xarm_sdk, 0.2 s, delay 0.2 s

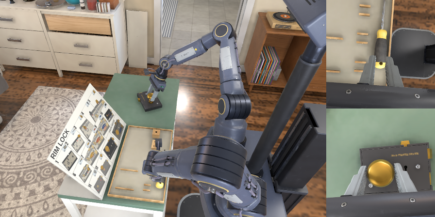R 461 -438 69, 35 20 -91, 49 -87 0, 46. L 344 63 112, -1 -42 -91, -100 0 1, 17. Base. Camera 290 564 948, 7 -72 -69, -99 -12 3
right.set_servo_cartesian([460.7, -437.7, 69.0, 180.0, -23.9, 29.5])
right.set_gripper_position(359)
left.set_servo_cartesian([344.1, 63.4, 112.2, 179.6, -25.0, -89.9])
left.set_gripper_position(131)
base.move(0.0, 0.0, 0.0)

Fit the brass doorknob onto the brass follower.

right.set_servo_cartesian([460.8, -438.4, 60.5, 180.0, -23.9, 29.5])
right.set_gripper_position(283)
left.set_servo_cartesian([344.1, 63.5, 112.2, 179.7, -25.0, -89.9])
base.move(0.0, -0.1, 0.0)
